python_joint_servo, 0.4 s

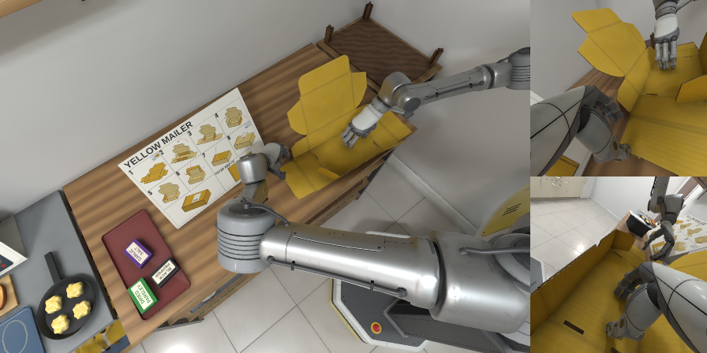R joints 38 43 -65 103 69 -47 -28, 532 -93 18, 0 0 -100, 10 99 0, 49, tips 13 16 134, 25 82 135, 6 82 135, -11 84 132. L joints 63 53 -113 80 16 17 73, 621 200 32, -13 -23 -96, -63 77 -10, 48, tips 13 -18 134, 25 -83 135, 7 -83 135, -11 -84 131. Torso joints 837. Base. Camera 258 496 916, 37 -22 -90, -59 -80 -5
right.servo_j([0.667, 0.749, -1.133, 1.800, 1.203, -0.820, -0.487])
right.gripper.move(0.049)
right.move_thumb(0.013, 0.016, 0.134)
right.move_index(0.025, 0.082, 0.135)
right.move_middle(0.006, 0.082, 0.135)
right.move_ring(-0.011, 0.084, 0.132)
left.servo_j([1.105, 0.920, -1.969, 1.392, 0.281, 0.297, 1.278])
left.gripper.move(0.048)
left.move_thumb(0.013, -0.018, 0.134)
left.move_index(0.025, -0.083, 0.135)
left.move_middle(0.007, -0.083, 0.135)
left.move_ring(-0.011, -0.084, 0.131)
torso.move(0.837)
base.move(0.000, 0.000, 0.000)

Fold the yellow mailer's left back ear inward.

right.servo_j([0.654, 0.743, -1.138, 1.784, 1.210, -0.804, -0.509])
right.gripper.move(0.034)
right.move_thumb(0.014, 0.025, 0.133)
right.move_index(0.025, 0.079, 0.135)
right.move_middle(0.006, 0.081, 0.135)
left.servo_j([1.197, 0.774, -2.093, 1.234, 0.310, 0.407, 1.368])
left.move_thumb(0.013, -0.019, 0.134)
left.move_index(0.025, -0.084, 0.135)
